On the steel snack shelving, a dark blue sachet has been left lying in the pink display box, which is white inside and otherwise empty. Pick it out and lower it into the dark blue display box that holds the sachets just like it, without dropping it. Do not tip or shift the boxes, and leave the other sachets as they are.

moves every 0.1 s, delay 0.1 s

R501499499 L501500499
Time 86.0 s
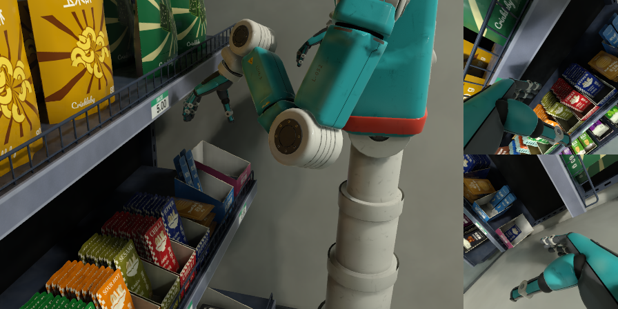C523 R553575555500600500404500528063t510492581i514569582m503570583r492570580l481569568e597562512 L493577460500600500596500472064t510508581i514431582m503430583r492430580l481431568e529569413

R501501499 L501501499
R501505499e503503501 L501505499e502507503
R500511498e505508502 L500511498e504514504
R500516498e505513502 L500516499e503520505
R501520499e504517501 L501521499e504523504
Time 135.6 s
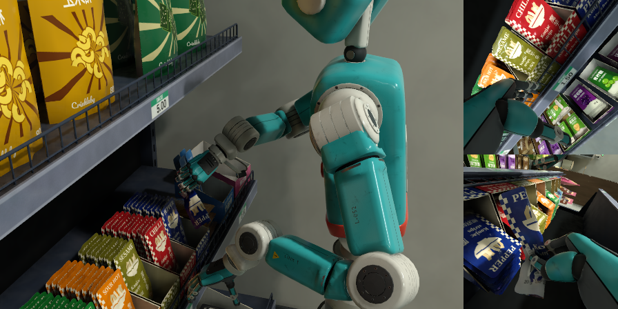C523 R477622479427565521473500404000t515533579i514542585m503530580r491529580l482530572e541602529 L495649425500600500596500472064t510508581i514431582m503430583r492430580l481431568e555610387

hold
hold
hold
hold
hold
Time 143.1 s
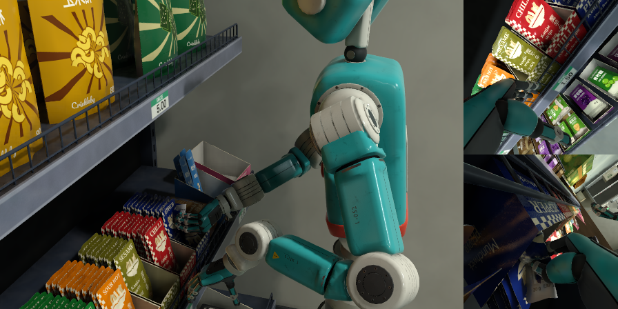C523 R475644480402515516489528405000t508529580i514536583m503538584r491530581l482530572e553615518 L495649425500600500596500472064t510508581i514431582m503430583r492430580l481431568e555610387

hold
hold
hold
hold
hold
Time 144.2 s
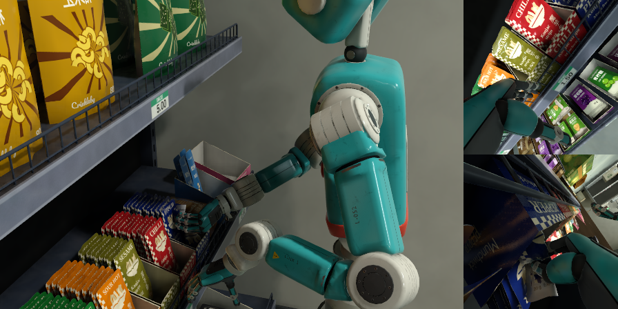C523 R475644480402515516489528405000t507528580i514535583m503538584r491531581l482530572e553615518 L495649425500600500596500472064t510508581i514431582m503430583r492430580l481431568e555610387

hold
hold
hold
Rt504507497i499495498m500496497r500501500l499503501
Rt503493502i500508502m500508500r499514502l496512502
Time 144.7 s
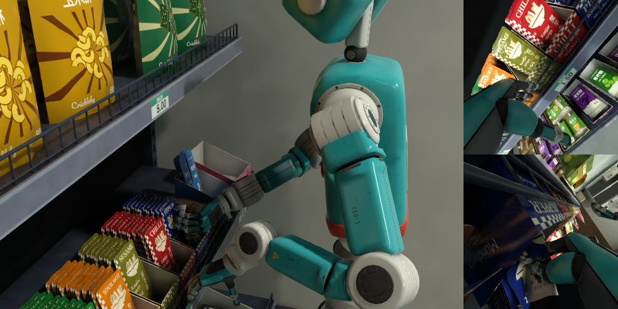C523 R475644480402515515489528405000t507528580i514534583m503538584r491531581l482530572e553615518 L495649425500600500596500472064t510508581i514431582m503430583r492430580l481431568e555610387

Rt503477502i500523501m500520499r499526501l497525501
Rt503471502i500526501m500523500r499529499l501528498
Rt501476500i500521498r501519498l503521496
Rm500509499r502510497
Ri500504499l501505498
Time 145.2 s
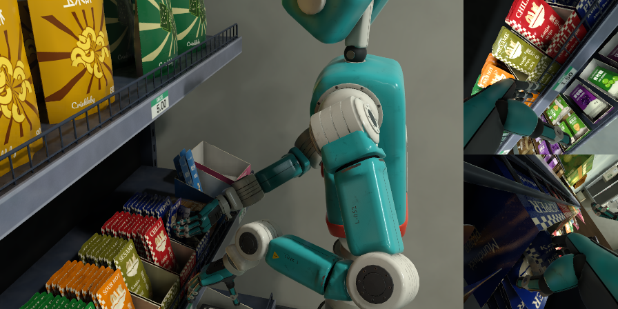C523 R475644480402515516489528405049t510502583i514560583m502560584r491561581l481560572e552615518 L495649425500600500596500472064t510508581i514431582m503430583r492430580l481431568e555610387

Rr501502499
R505498499
R512495498
R518493498
R521491498
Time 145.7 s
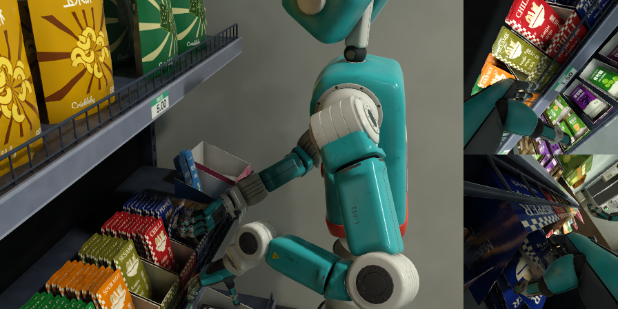C523 R477644480402515515489528405054t510498582i514563583m502563583r492563580l482564570e554615519 L495649425500600500596500472064t510508581i514431582m503430583r492430580l481431568e555610387

R525486499
R530480499
R533476499
R533473499
R529475500500500501500
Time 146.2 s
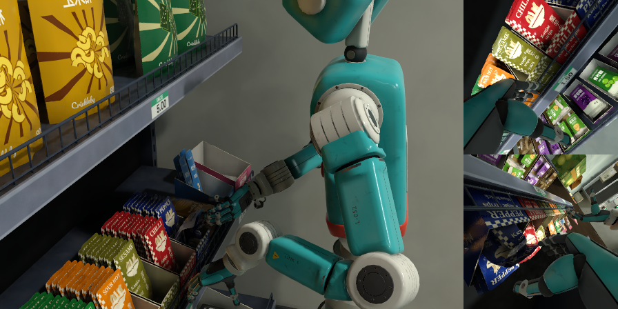C523 R492634479402516516489528405054t510498582i514563583m502563583r492563580l482564570e564613526 L495649425500600500596500472064t510508581i514431582m503430583r492430580l481431568e555610387

R522481500
R513488500
R506494500
hold
hold
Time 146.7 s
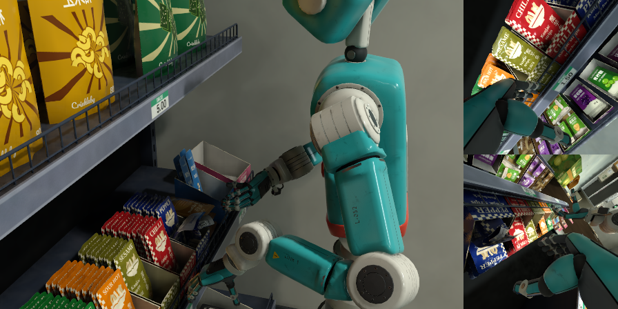C523 R500627479402515515489528405054t510498582i514563583m502563583r492563580l482564570e570609530 L495649425500600500596500472064t510508581i514431582m503430583r492430580l481431568e555610387

hold
hold
hold
hold
hold
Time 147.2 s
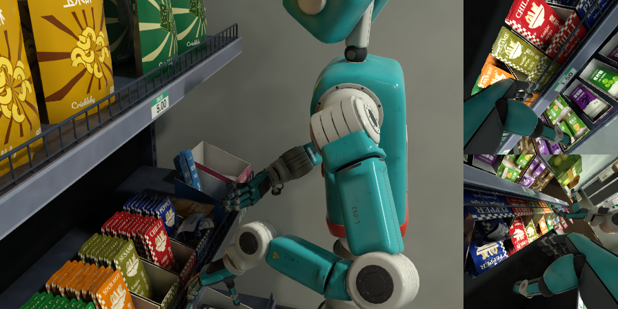C523 R500627479402515516489528405054t510498582i514563583m502563583r492563580l482564570e570609530 L495649425500600500596500472064t510508581i514431582m503430583r492430580l481431568e555610387

hold
hold
hold
hold
hold
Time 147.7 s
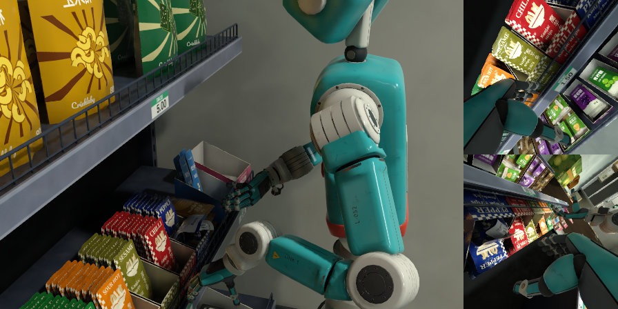C523 R500627479402515516489528405054t510498582i514563583m502563583r492563580l482564570e570609530 L495649425500600500596500472064t510508581i514431582m503430583r492430580l481431568e555610387

hold
hold
hold
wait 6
R499505496500496498500
R498510492500492496500
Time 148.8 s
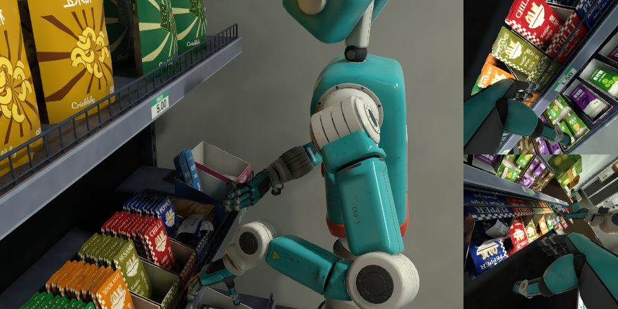C523 R500627479402515515490528405054t510498582i514563583m502563583r492563580l482564570e570609530 L495649425500600500596500472064t510508581i514431582m503430583r492430580l481431568e555610387

R497512489500489495500
R497514487500488494500
R497514487500488494500
R496514487500488494500
R496515487500487493500
